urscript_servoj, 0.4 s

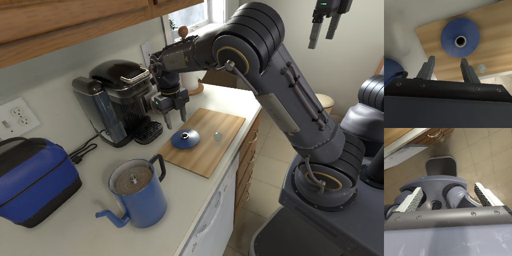R joints -53 -3 -7 94 -14 103 45, 268 -116 345, 0 0 -100, 0 -100 0, 110. L joints 13 27 7 79 -25 73 0, 510 337 136, 0 0 -100, 0 -100 0, 54. Torso joints 547. Base. Camera 2 613 549, 65 -44 -62, -62 -77 -11
servoj([-0.9320, -0.0475, -0.1264, 1.6376, -0.2531, 1.8026, 0.7793]) # right
rq_move(0) # right
servoj([0.2331, 0.4792, 0.1274, 1.3847, -0.4290, 1.2677, 0.0047]) # left
rq_move(130) # left
set_torso([0.547])
set_base([0.000, 0.000, 0.0000])

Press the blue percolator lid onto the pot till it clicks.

servoj([-0.9321, -0.0491, -0.1263, 1.6412, -0.2527, 1.8006, 0.7801]) # right
servoj([0.2078, 0.6001, 0.1481, 1.4172, -0.4778, 1.1432, 0.1153]) # left
